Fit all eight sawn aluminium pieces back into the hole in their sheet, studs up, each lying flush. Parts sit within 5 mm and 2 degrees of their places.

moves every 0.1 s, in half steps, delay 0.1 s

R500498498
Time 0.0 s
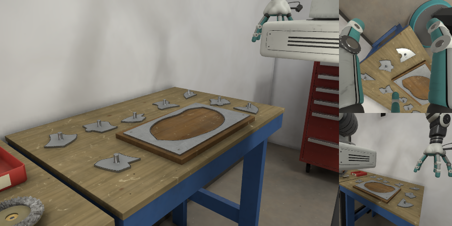C519 R608522554500600500432500427158t500410647i585472647m553573647r447573647l415472647e608395475

hold
Re501506494
Re500512490
R500496498e500518484
Re501520482
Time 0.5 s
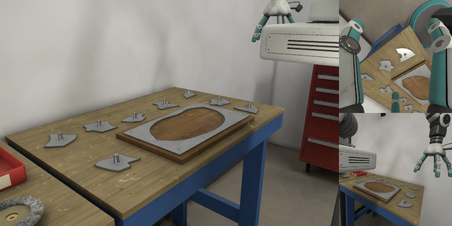C519 R608522554500600500432500427158t500410647i585472647m553573647r447573647l415472647e608397473

Re499526480
Re499530478
Re499532478
Re499532478
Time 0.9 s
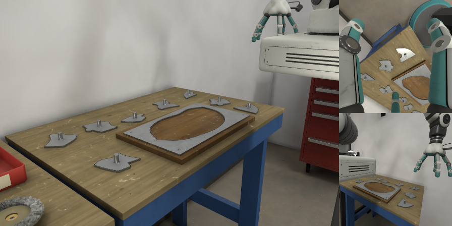C519 R608522554500600500432500427158t500410647i585472647m553573647r447573647l415472647e607403469

Re499534480
Re501534482
Re500530484
R502500500e500526488
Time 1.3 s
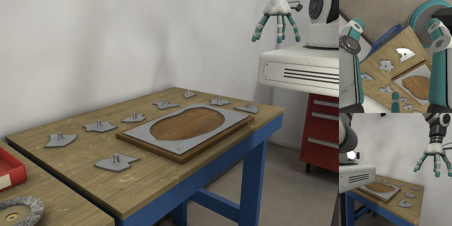C519 R608522554500600500432500427158t500410647i585472647m553573647r447573647l415472647e607410465

Re500522490
R500502498
Re501508496
hold
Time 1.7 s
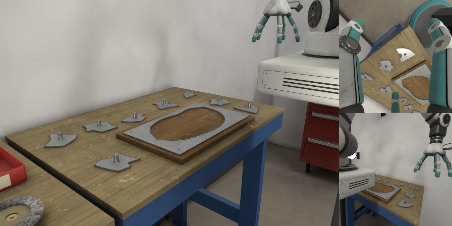C519 R608523554500600500432500427158t500410647i585472647m553573647r447573647l415472647e607413463

hold
hold
hold
B500503500
B502515500
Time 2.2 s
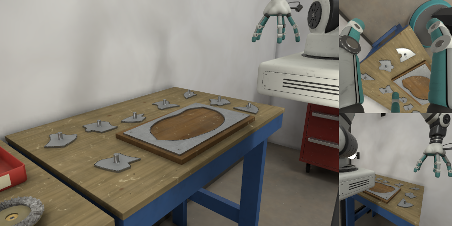C519 R608523554500600500432500427158t500410647i585472647m553573647r447573647l415472647e607414463

B504531500
R493496493 B506544499
B506548499
B506544500
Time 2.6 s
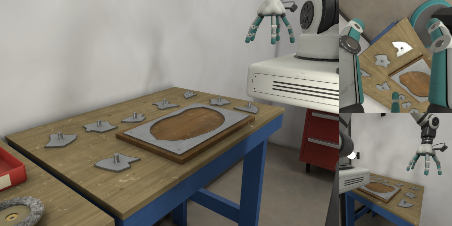C519 R595522542500600500432500427158t500410647i585472647m553573647r447573647l415472647e594413452

B504532500
B502515500
hold
hold
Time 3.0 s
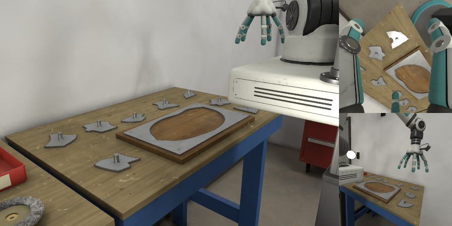C519 R589523538500600500432500427158t500410647i585472647m553573647r447573647l415472647e587414447

hold
hold
hold
hold
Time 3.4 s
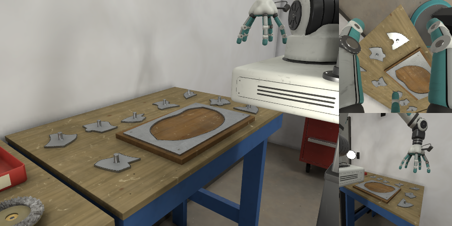C519 R589522537500600500432500427158t500410647i585472647m553573647r447573647l415472647e588414447

hold
hold
R500506498t500503500i497501500m498498500r502498500l503501500
R498514498500502500500t500506500i494502500m496495500r504495500l506502500
R495530495500504500500t500509500i492503500m495493500r505493500l508503500
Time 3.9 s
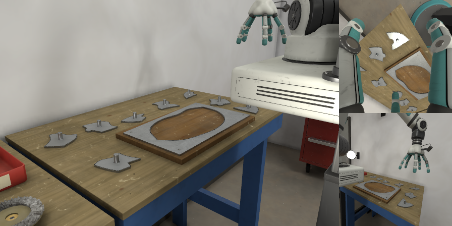C519 R588523537500600500431500427158t500412647i583473647m552571647r448571647l417473647e588414447

R493544495500506500500t500510500i491503500m494492500r506492500l509503500
R493554493500508500500t500509500i490503500m494492500r506492500l510503500
R493560493500510500500t500507500i490503500m494491500r506491500l510503500
R491564493500510500500t500505500i490503500m494491500r506491500l510503500
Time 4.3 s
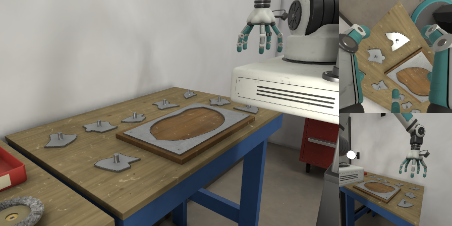C519 R587534536500600500428500431135t500424647i572477647m544561647r456561647l428477647e587415452

R491562493502508500500t500505500i490503500m494491500r506491500l510503500
R491562493502508500500t500506500i490503500m494491500r506491500l510503500
R491564493500510500500t500507500i490504500m494491500r506491500l510504500
R491564493500510500500t500508500i489504500m493491500r507491500l511504500
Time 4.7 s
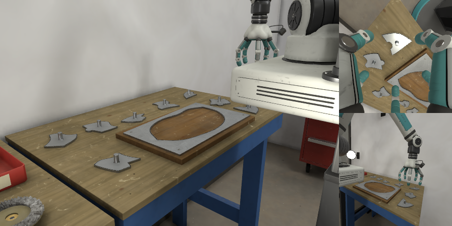C519 R585548535500600500423500436113t500431647i560480647m537550647r463550647l440480647e587418460

R491562493500508500500t500509500i489504500m493491500r507491500l511504500
R491562493500508500500t500509500i489503500m493491500r507491500l511503500
R491562491502508500500t500509500i489503500m493491500r507491500l511503500
R491556491502508500500t500508500i489503500m493490500r507490500l511503500
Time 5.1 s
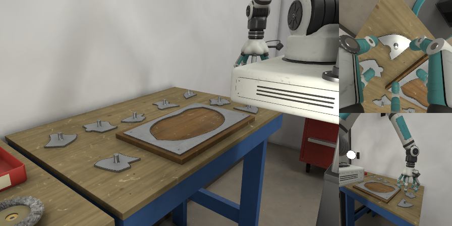C519 R583562534500600499419500441088t500442647i547485647m529540647r471540647l453485647e585422469

R493546493500508500500t500509500i489504500m493490500r507490500l511504500
R497532495t500510500i489504500m493491500r507491500l511504500
R498520498502502500500t500511500i494502500m497495500r503495500l506502500
R498508498t500511499i495502499m498497499r502497499l505502499
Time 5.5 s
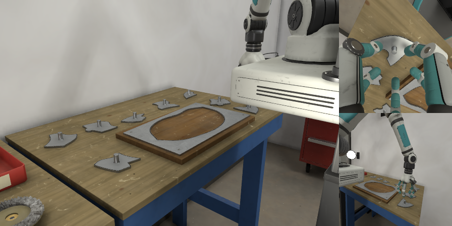C519 R581571533500600500417500445062t500454647i534489647m521529647r479529647l466489647e585426474

Rt500511499
R500498498t500504499i493502498m495494498r505494498l507502498
Rt500510496i483506493m489485493r511485493l517505493
Rt500501500i501500500m500500501r500500501l499500500
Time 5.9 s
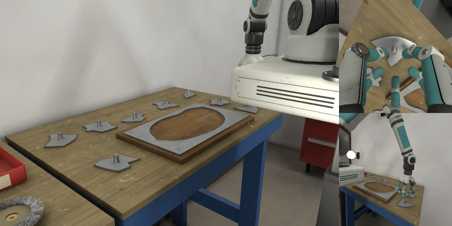C519 R581572532500600500416500445047t500465646i528491646m518524646r482524646l472491646e585426474

Rt500502500i500500501m500500501r500500501l500500501
R502498498t500499502i509497503m506508503r494508503l491497503
R502496498i505498502l495498502
Rt500500501
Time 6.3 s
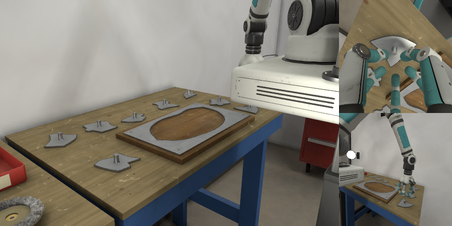C519 R581572532500600500416500445045t500468646i528491646m517524646r483524646l472491646e585426474

hold
hold
R500516498t500503500i497501500m498498500r502498500l503501500
R502536498t500505500i495502500m497497500r503497500l505502500
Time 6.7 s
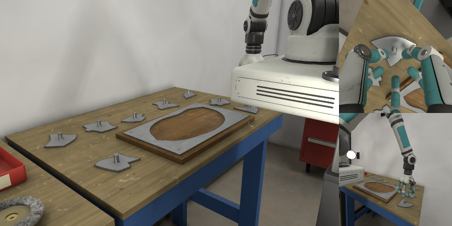C519 R581573532500600500416500445048t500468647i530490647m519526646r481526646l470490647e585426475

R502550500t500505500m498497500r503497500
R502554500500502502500t500505500i495502500m498496500r502496500l505502500
R500548498t500505500i495501500m498496500r502496500l505502500
R500538498500500500500t500505500i495501500m497496500r502496500l505502500
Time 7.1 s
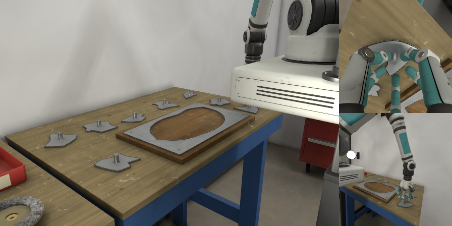C519 R581584533499600500416499446037t500475647i524492647m516522646r484522646l476492647e584433483

R500524498t500505500i495501500m497496500r503496500l505502500
R500514498t500505500i495502500m497496500r503496500l505502500
R502504498t500505500i495502500m497496500r503496500l506501500
Rt500505500i494502500m497496500r503496500l506501500
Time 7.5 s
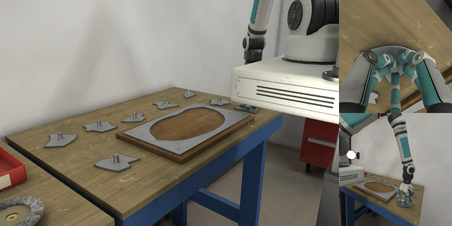C519 R581588533500600500416500446025t500481647i519494647m513517647r487517647l482494647e584435486

Rt500505500i494502500m497496500r503496500l506502500
Rt500505500i494502499m497496500r503496500l506502499
Rt500499500i494502499m497496500r503496500l506502499
Ri494502500m497496500r503496500l502501500
